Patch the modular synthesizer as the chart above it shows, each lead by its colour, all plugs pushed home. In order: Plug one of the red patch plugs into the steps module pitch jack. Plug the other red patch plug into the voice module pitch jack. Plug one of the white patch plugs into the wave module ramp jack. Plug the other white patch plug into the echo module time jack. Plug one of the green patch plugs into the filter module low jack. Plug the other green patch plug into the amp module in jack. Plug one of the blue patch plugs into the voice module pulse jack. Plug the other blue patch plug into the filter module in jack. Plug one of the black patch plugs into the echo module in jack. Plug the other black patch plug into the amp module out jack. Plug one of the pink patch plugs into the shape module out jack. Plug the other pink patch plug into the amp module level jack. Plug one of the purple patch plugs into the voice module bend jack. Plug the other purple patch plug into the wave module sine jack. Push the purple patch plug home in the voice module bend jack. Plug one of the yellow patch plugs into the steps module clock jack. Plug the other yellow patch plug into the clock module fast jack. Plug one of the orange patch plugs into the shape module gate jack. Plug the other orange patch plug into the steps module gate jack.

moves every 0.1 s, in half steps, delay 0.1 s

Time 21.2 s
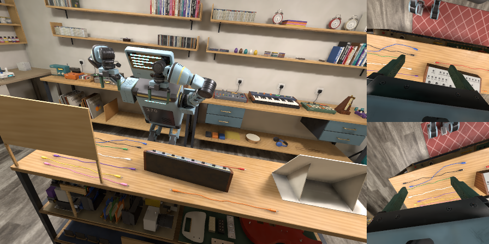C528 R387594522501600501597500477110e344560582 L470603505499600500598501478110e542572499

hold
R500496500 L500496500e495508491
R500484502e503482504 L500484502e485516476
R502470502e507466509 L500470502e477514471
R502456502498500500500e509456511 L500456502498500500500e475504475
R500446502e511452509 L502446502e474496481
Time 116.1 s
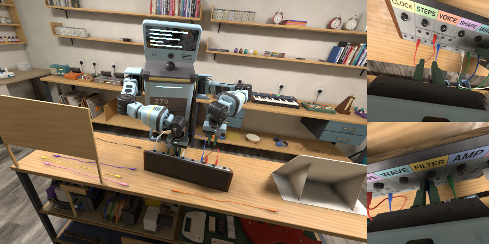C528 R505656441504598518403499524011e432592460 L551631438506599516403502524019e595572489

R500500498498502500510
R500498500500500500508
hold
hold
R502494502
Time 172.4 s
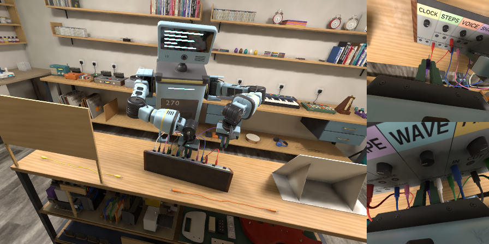C528 R521663447504598518403500525011e445594457 L567631434504599516403500525011e613572484

hold
hold
R499508494
R500500500496502501510
R500498500498500500508
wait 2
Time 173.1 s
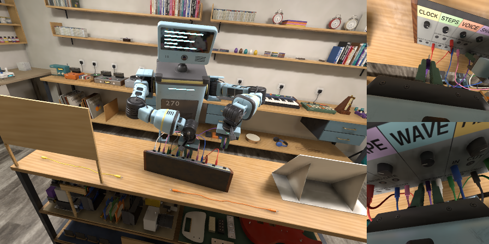C528 R521662447504598517403500525019e444594456 L567631433504599516403500525011e613572484

R500494502
R501470506
R504436513e498458498
R502404512e496440500
R495390509e490438501 L493502505
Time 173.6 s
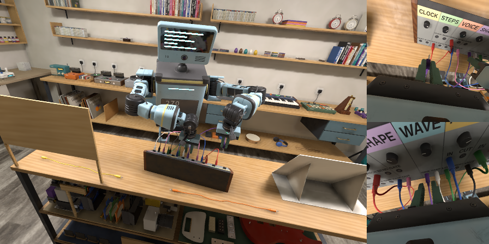C528 R521653448504599516403500525019e444589456 L567631434504599516403500525011e613572484

R467404508 L460506515
R435430508 L420512524
R412454509 L394516529
R408472513e412482509 L394528527e448506467
R428486511 L426552511e455518472
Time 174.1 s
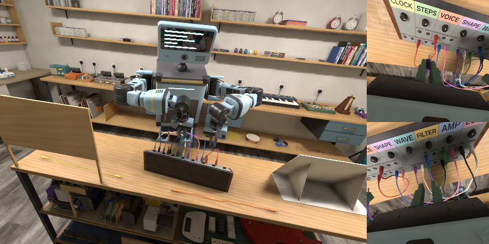C528 R504632451504599516403500525019e426577458 L547635440505599516403500525011e604573478

R455494508 L463570489e466532478
R479498503 L487568476
L493550475
L496524483
hold
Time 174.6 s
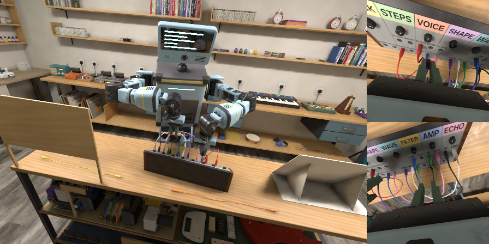C528 R498631452504599517403500525019e419576459 L541649436504598517403500525011e597580474

R500502502
hold
hold
hold
hold
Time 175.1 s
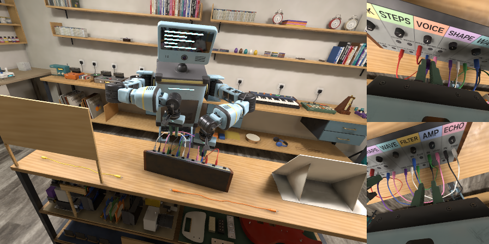C528 R498631452504599517403500525019e420576459 L541649436504599516403500525011e597581474

L499514494500498498500
L496528487
L494534483
L494528481
L496526483498500500500
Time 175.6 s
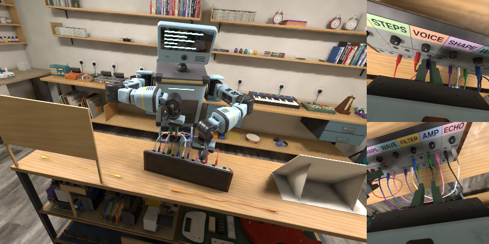C528 R498631453504599517403500525019e420576459 L540654433505598518403501524011e593584472

L496530481
L497532479
hold
L498524488
hold
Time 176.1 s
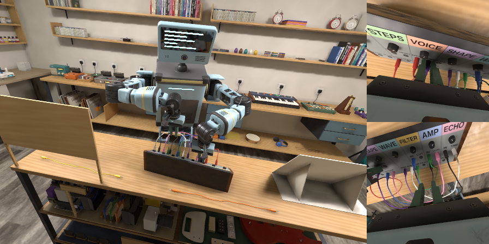C528 R498631453504599517403500525019e420576459 L540656431506598518403501525011e591586472

hold
hold
hold
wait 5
L500508496
L500502498498498500510
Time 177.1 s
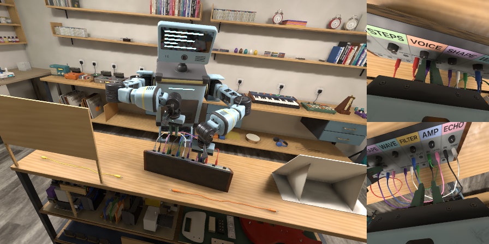C528 R498631453504599517403500525019e420576459 L540656431505598517403501525011e592586472

L500500500498498500505e502490502
hold
hold
L500500502500500500500
L505490511
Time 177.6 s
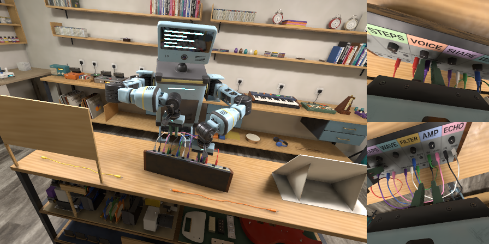C528 R498631452504599517403500525019e420576459 L540656431505598516403501524016e592585472

L508480519
L507476523
L505480523
L504488515
hold
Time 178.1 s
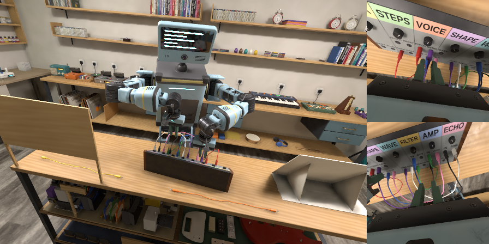C528 R498631453504599517403500525019e420576459 L541651436505599516403501524016e597582474

hold
L500502500500500500493
hold
hold
hold
L500502498
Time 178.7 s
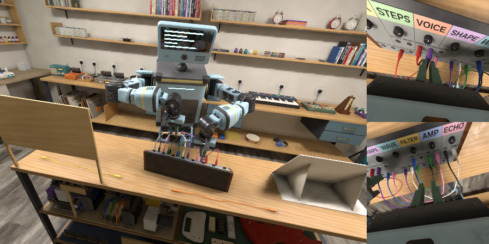C528 R498631452504599517403500525019e420576459 L541651436505599516403501524008e597581474

L499508494
L497514492
L497518490
L498522488498500500500
hold
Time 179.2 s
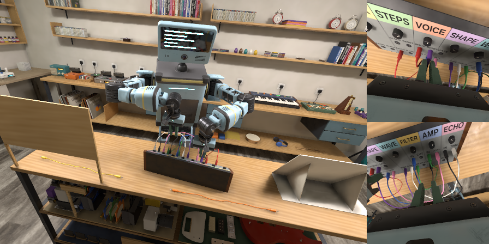C528 R498631453504599516403500525019e420576459 L541652435505598516403501524008e596582473

L499522488
hold
hold
hold
L499512494
L500502498500500500511
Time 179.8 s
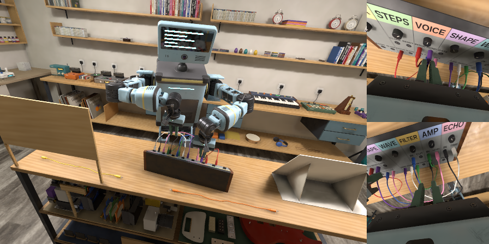C528 R498631453504599517403500525019e420576459 L541652435506598517403502524008e595583473

L500500500
L498500500498500502500
hold
L500494502
L501470506
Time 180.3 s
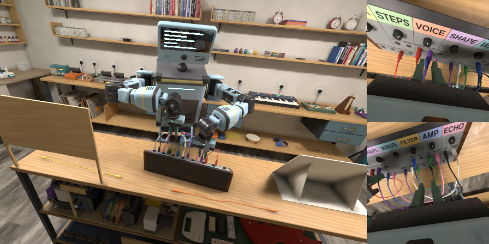C528 R498631452504599517403500525019e420576459 L541652435505599516403501524019e596582473

L504442513e511462507
L504432513
L503438510
L504446517
L505452523
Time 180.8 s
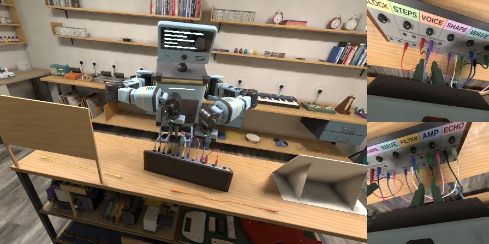C528 R498631453504599517403500525019e420576459 L542636438505599516403501524019e600573476

L506470517
hold
L500500502
hold
hold
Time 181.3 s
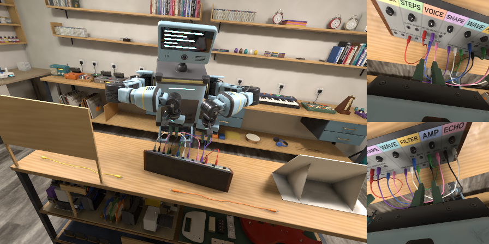C528 R498631452504599517403500525019e420576459 L543631441505599516403501524019e601572477

R500500500 B500497494
B501491485
B501485474
B501479464
B501474455
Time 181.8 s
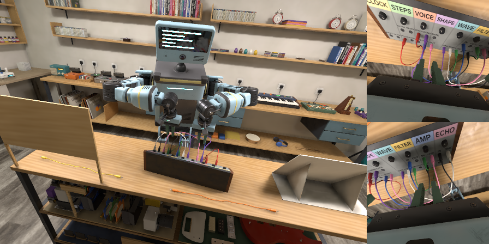C528 R488631452505599516405500530019e407576464 L532631438506599516404501529019e590572469

B502470448
B502468444
B501466441
B501465439
L500500502 B501465439
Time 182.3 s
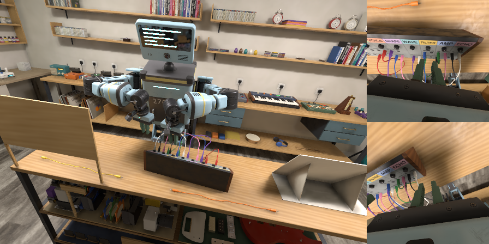C528 R454631455508599515412500547019e380576480 L495631433509599515411501546019e560572454

B501467442
B501470447
B501474454
B501478462
B501483471
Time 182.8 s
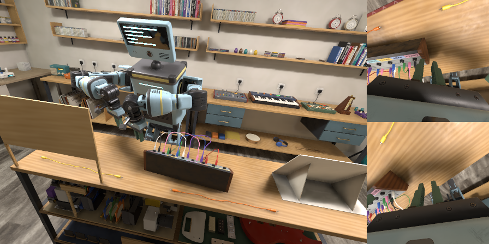C528 R417631466511598513424500565019e349576506 L452631436512599512423501564019e521572443

B501489481
hold
hold
hold
hold
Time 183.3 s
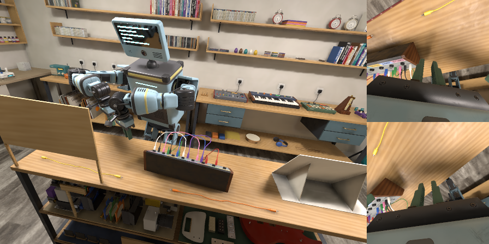C528 R407631470512599512428500569019e342576514 L440631439513599512427501568019e509572441

hold
hold
hold
hold
hold
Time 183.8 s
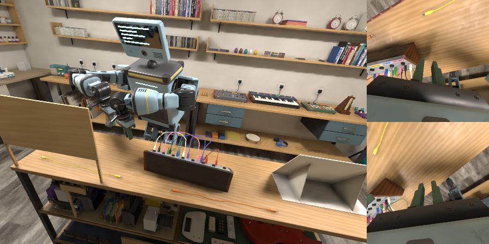C528 R407631470512599513428500569019e342576514 L440631439512599512427501568019e509572441

hold
R498500500497506508500 L500500498492490499500
R496500498494514515500 L500500496484478500500
R494500497493520521500 L501500494476468499500
R488504497491524523515 L499504492472462499515
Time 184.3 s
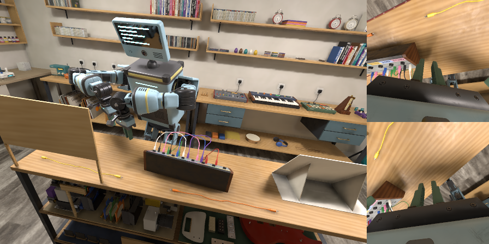C528 R406631470507599510431497573019e343574514 L440631438512599507422505562019e510571441

R465512488491524525500 L496512487470458500500
R440520480491524525500 L490518483470458500500
R413530473491522525500 L487528476474462499500e471494503
R393536467491520521500e477504519 L483536472476468499500
R386540464494520519500e477508519 L481540471478470499500
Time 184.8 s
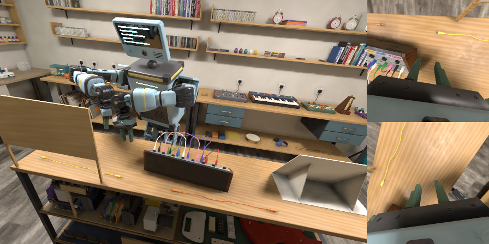C528 R394635466485599503450490586034e343571514 L439635434514598485405518526034e506568442

R386540464494518519500e480512518 L483538472478472499500
R385544466494516519500e482518514 L485542472480472500500
R386540464492516519500 L483538472480472500500
R388540464492516517500 L483538474480472500500
R385540466494516517500 L483538474478472499500
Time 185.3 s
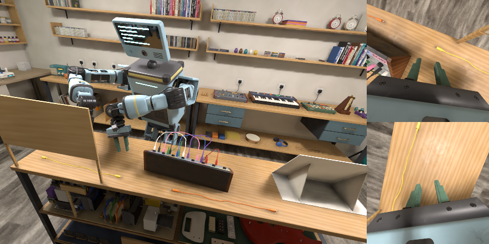C528 R360647456466594501470488595034e337577519 L434647426522593469402521493034e493573443

R385540466494518519500 L483540472478472499500
R386542464494518519500e507524491 L483540472478472499500
R388542464492516519500e512526485 L483538474480472500500
R387540466492516519500 L485538474480472500500
R395542469491518521500 L487542474476468499500
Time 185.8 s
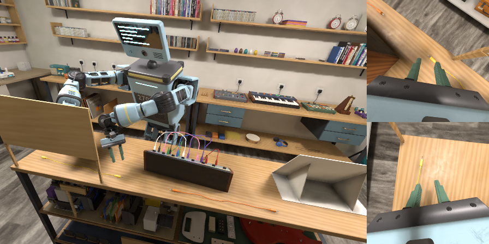C528 R328659447450587502487490599034e339585516 L429658418533585459409517463034e480582447

R409548473491522523500 L489546478474466499500
R444548481491524525500 L494546487472462501500
R479544493491522525500 L500542496472462501500
R498536500491518521500 L504534500476468499500
R500528500494514517500 L504526500482478500500
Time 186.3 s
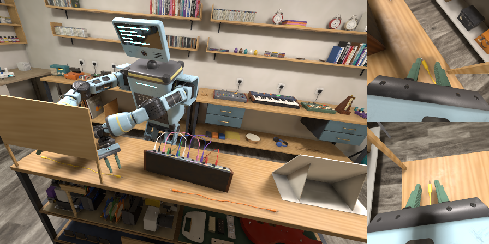C528 R311669443435576508507496600034e348596509 L427669414547575453425506434034e469593453

R500514500497508510500 L502514500490488499500
R502506500 L500506500496496500500
hold
hold
hold
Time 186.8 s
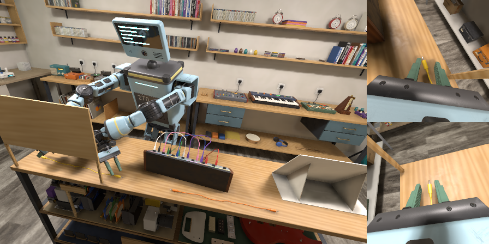C528 R311673443430571510514500599034e352600507 L428672414552570452433500426034e465598456

hold
R504514500500500500485 L502512500502502500493
R504528500498498500500 L506526501
R504532500 L504532500
R500524500 L500526500
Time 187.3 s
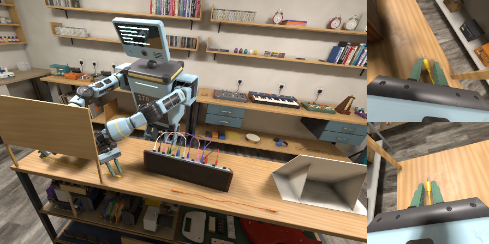C528 R312677443430571509513500599019e353602507 L429676415552571452432500427027e466600456

R500516500 L500516502
hold
hold
R500502500500500500481 L500502500500500500473
hold
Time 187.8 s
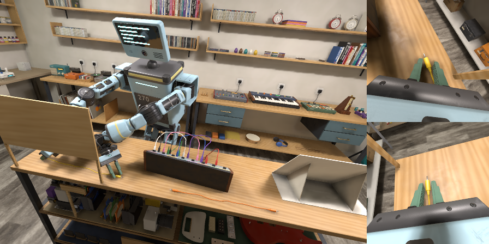C528 R312679443430571509513500599017e354605507 L429679415552571452432500427027e465602457

hold
L500502496
Le498492500
hold
hold
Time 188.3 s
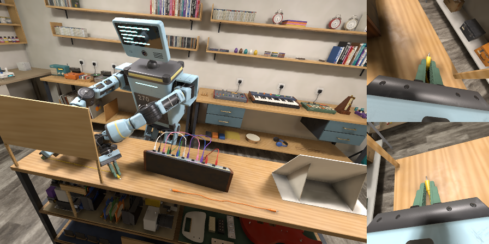C528 R312679443430571509513500599011e354605507 L429679415552571452432500427011e465602457

hold
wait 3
R498470498503496494500e483468506 L500470496506508501500
R500434498503492490500e462436513 L500434496512516501500
R500396498504488486500 L500398498514522500500
R504384502506486483500 L500388502518526498500
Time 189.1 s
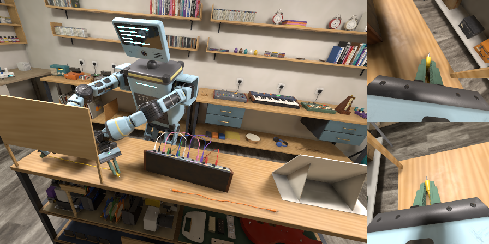C528 R312670442433574507509498600011e347594509 L428669414547574452426503432011e470590452

R502372502506484483500 L498378502520526500500
R506374503508484483500 L498380504522528501500e546414484
R522384515509480479500 L494388515524532501500
R542400531509478477500e464430548 L492404533526536499500
R568436555509478475500e459448557 L487436557528540499500
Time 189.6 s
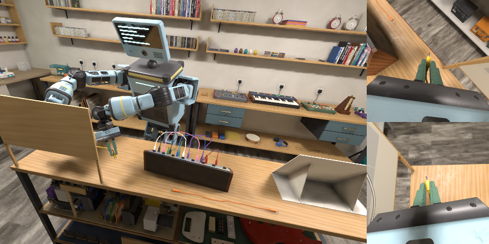C528 R316638445446584502492492599011e337573520 L427638417534584457411514458011e482569448

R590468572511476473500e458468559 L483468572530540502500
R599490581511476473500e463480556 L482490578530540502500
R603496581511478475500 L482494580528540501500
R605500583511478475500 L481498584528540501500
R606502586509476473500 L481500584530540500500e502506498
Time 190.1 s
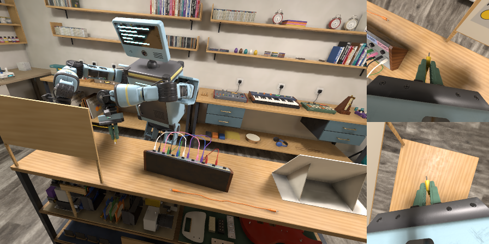C528 R338631462465594501470488595011e329568532 L423631435520593469402519495011e487566447

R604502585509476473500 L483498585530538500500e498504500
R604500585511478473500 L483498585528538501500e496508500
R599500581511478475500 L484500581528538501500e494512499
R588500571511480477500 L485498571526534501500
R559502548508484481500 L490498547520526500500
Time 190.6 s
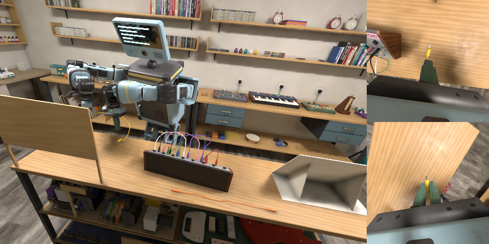C528 R366631484487599503448490585011e324569541 L419630458511599489408515536000e486568446

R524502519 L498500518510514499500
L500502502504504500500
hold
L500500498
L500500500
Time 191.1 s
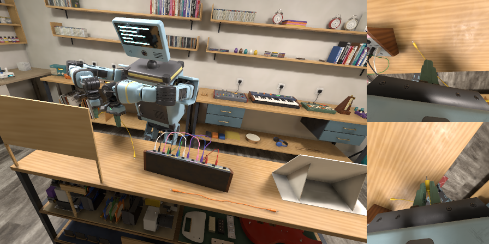C528 R373631490495600506442492581011e323570543 L417630464510599497413510548000e485570446

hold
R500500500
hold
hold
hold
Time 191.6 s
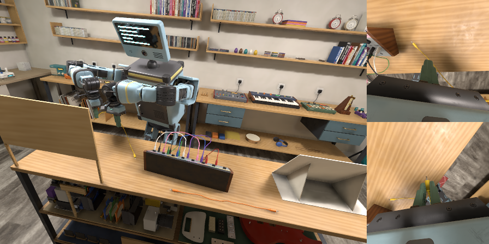C528 R373631490495600506442492581011e323570543 L417630464510599497413510548000e485570446

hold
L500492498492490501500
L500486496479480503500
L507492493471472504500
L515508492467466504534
